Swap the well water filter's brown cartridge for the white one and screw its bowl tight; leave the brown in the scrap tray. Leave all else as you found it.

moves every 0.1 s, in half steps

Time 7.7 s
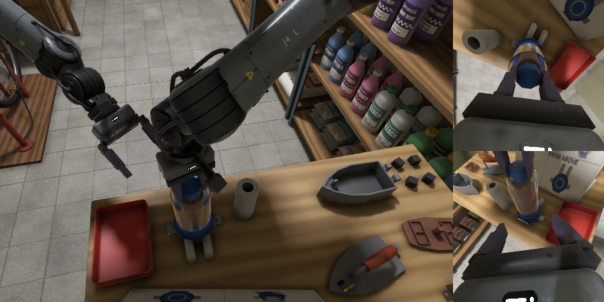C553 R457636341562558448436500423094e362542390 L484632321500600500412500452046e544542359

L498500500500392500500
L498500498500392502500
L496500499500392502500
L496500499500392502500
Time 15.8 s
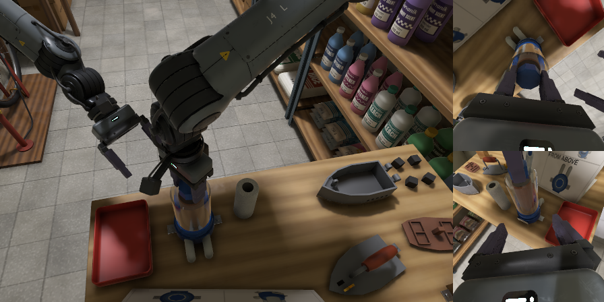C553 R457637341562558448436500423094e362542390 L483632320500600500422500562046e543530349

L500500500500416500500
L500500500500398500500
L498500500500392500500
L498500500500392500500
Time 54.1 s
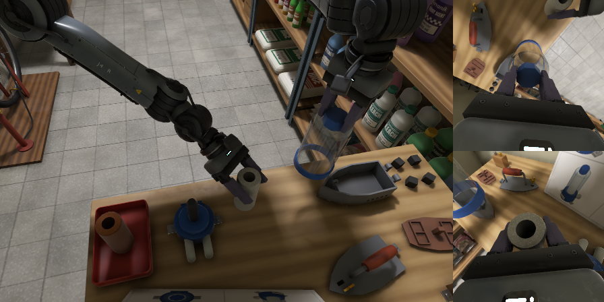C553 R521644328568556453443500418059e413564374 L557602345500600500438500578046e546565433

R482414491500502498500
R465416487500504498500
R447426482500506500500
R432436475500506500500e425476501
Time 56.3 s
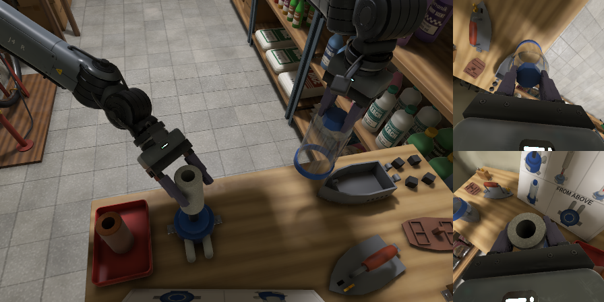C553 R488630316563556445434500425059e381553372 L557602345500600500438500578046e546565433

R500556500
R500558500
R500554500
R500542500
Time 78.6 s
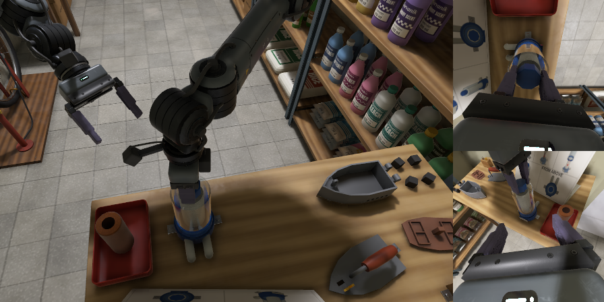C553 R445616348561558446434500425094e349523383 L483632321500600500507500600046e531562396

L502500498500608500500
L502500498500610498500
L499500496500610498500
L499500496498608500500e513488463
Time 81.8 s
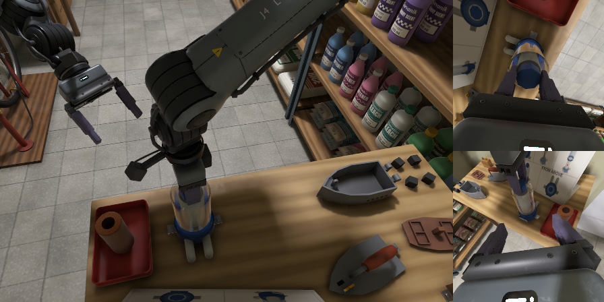C553 R445616348561558446434500425094e349523383 L483632321500600501464500593046e541527347

L500500500498506500540
L500500500498506500540
L500500500498506500540
L500500500500506500540
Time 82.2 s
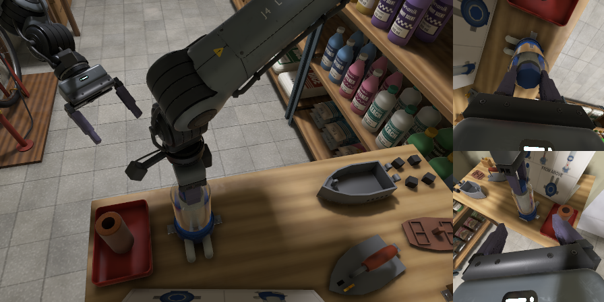C553 R445616348561558446434500425094e349523383 L483632321500600500465500594048e542527347

L500500500500506500540
L500500498498504500539
hold
hold
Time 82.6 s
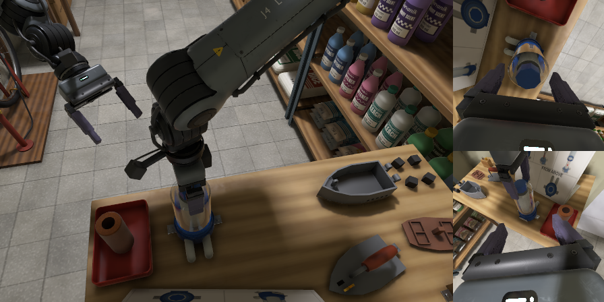C553 R445616348561558446434500425094e349523383 L483632321500600500467500594094e542527347

hold
hold
L500494500
L500484500
L500470500498498500500
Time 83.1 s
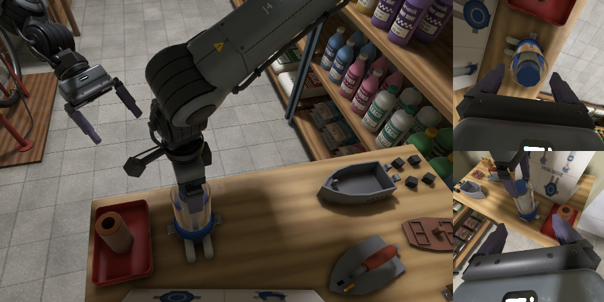C553 R445616348561558446434500425094e349523383 L483630320500600499467500594094e542526347

L497456505496496501500
L492456510494490501500
L489464515488482502500
L484476520483476506500
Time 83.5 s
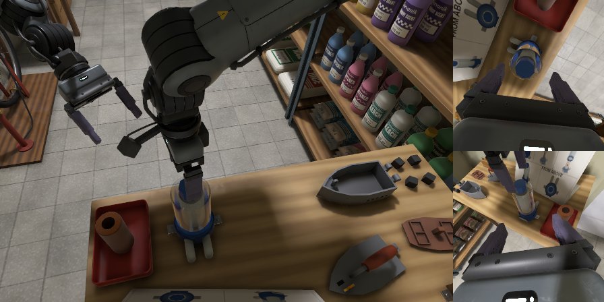C553 R445616348561558446434500425094e349523383 L482622322499600494459505591094e548523345

L482486522479472506500
L482490522478472504500
L480488522478472504500
L481488524479470506500
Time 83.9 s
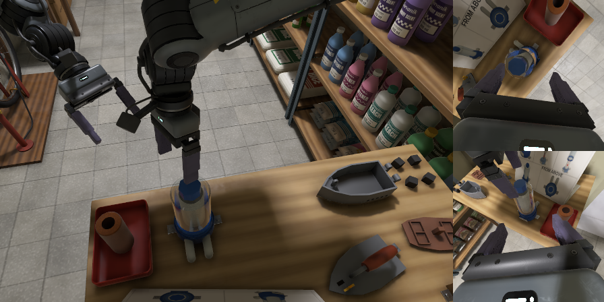C553 R445616348561558446434500425094e349523383 L477618328498597475438518576094e550527348

L482490524477470507500
L482490524476472505500
L480488522478472504500
L482488522479472506500
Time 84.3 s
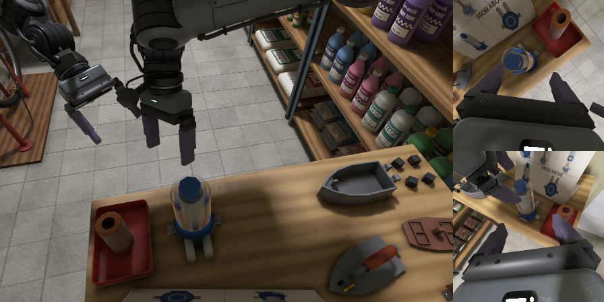C553 R445616348561558446434500425094e349523383 L473616333501591459422527556094e546532351

L484488524478472504500
L482488524478472504500e466570562
L480488522479474506500e484596601
L488490523480474504500e495586603
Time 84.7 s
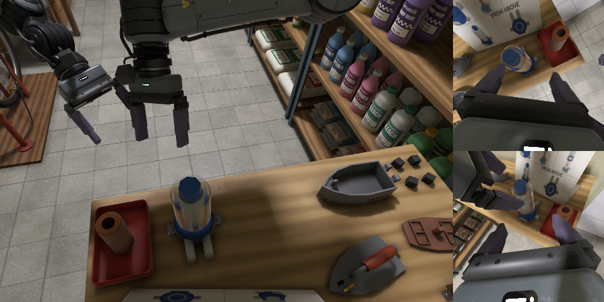C553 R445616348561558446434500425094e349523383 L469613338507584446411530534094e540547365

L492490522480474502500e493552573
L491490518482478504500e492526540
L495494513486484503500e493512518
L497496507492490502500e497504507
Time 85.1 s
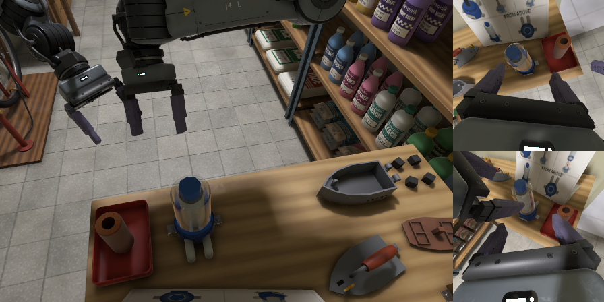C553 R445616348561558446434500425094e349523383 L467611342514577438406531517094e538555376

L499498504
hold
hold
hold
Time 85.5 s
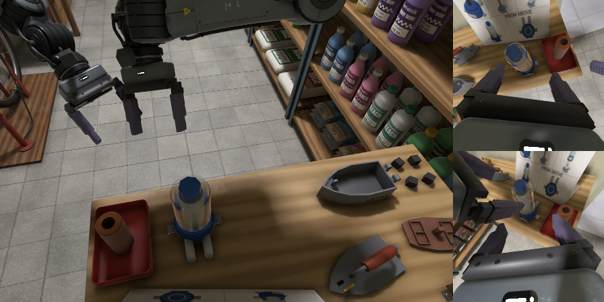C553 R445616348561558446434500425094e349523383 L467611342514577438406531516094e538555377

hold
hold
hold
hold
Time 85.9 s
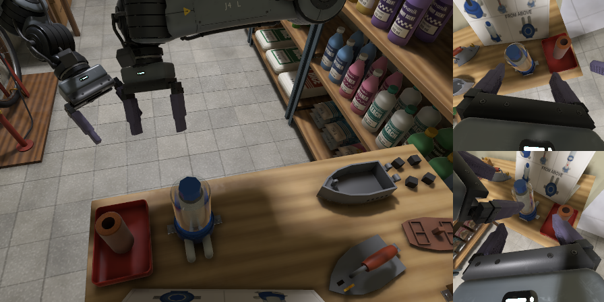C553 R445616348561558446434500425094e349523383 L467611342514577438406531516094e538555377

hold
hold
hold
hold
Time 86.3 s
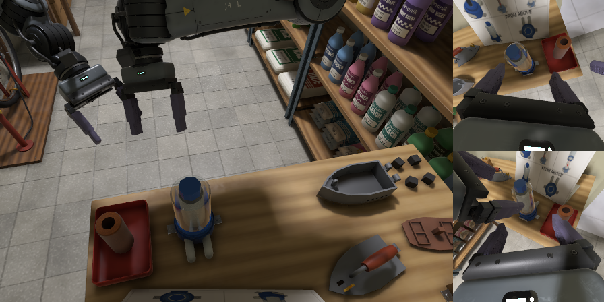C553 R445616348561558446434500425094e349523383 L467611342514577438406531516094e538555377

done
